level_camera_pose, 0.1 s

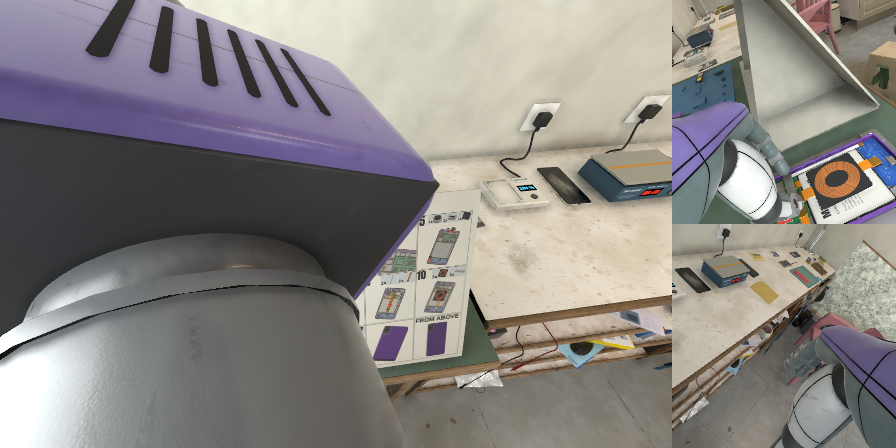R 291 130 16, 0 100 0, 94 0 34, 96, tips 15 -12 123, 21 106 124, 4 106 125, -13 107 122. L -291 478 233, 5 97 -25, -99 2 -13, 11, tips 15 -29 124, 15 -67 125, 7 -43 69, -10 -41 61. Base. Head 70 50. Camera 1384, 0 76 65, 100 0 0
R573533254500600500594500534096t500500500i500500500m500500500r500500500 L427620308505597475401502487011t500500500i500500500m500500500r500500500 B500500500 E500500

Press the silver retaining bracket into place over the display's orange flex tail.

L427622308504597475401501488000t500497499i500502499
